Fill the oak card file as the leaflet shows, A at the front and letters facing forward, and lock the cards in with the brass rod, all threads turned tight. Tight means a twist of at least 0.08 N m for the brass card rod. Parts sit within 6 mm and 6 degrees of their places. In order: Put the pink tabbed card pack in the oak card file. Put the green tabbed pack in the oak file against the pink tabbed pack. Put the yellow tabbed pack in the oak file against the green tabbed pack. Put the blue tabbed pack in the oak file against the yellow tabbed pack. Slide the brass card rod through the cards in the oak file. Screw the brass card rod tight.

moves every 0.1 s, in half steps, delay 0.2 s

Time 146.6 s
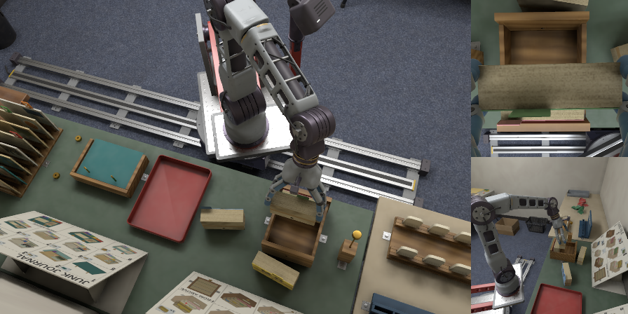C562 R517752342486591462406500535118t518433648i518567648m482567648r482433648e480679447

hold
R500502500
R499520502
R499542502
R500558500
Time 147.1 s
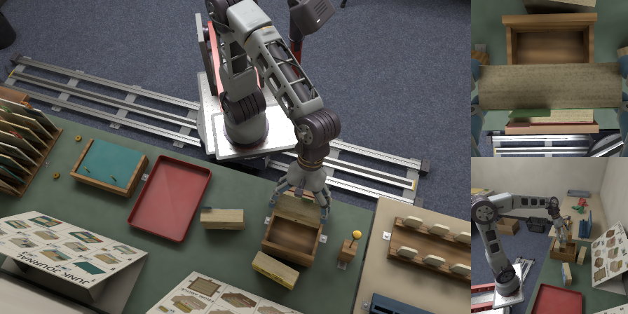C562 R517753341486591462406500535118t518433648i518567648m482568648r482433648e480679447

R500564500
R500566500
R501560503
R505544509
R506526518
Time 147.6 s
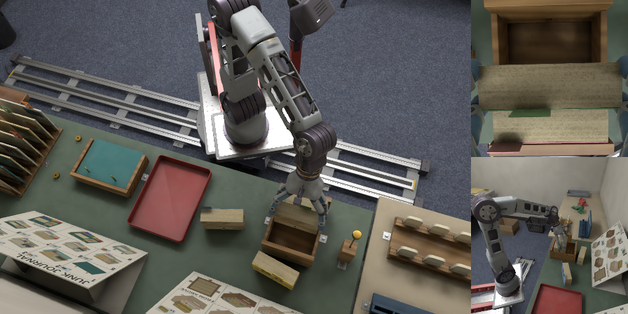C562 R517770341486591462406500535118t518433648i518567648m482568648r482433648e482679443

R507514520
R505510519t500510502i500483503m500484503r500517503
R503510512t500503501i500494502m500494502r500506502
Rt500500501i500501500m500500501r500500501
R501506503t500500501
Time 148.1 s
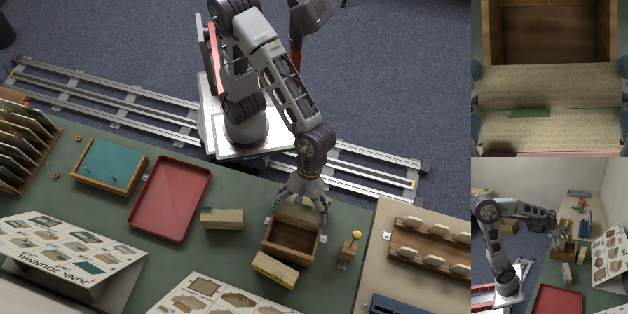C562 R519773345486591462406500535120t518432648i518568648m482569647r482432647e482679444

Rt500500501m500499501r500501501
Rt500499500i500500501m500498501r500501501
Rt500498500i500502501m500500501r500500501
Rt500493497i500506498m500504499r500496499
Rt500491495i500509495m500508496r500491496
Rm500508496r500491496
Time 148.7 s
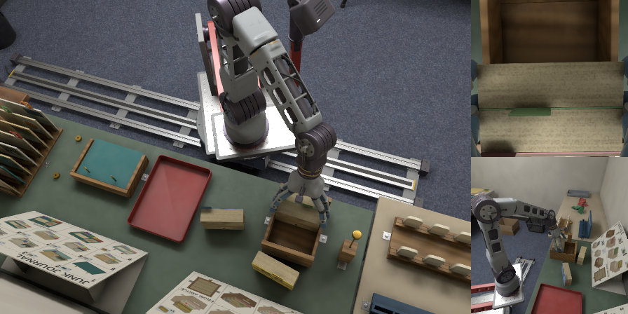C562 R519774345486591462406500535126t518427647i518573647m482575646r482426646e482679444

Rr500494497
Ri500502499m500501499r500499499
Rt500499500
hold
Rm500499500
hold
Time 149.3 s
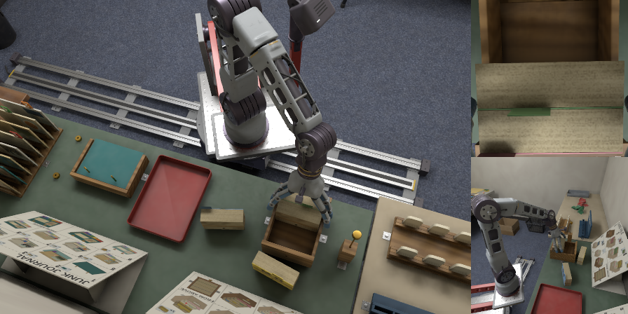C562 R519774345486591462406500535126t518419643i518581643m482580643r482419643e482679444

hold
R498472499501496503500
R497444497503490503500
R495426487512468507500
R490432476521446513500
R487454470525430517500
R484482467525422517500
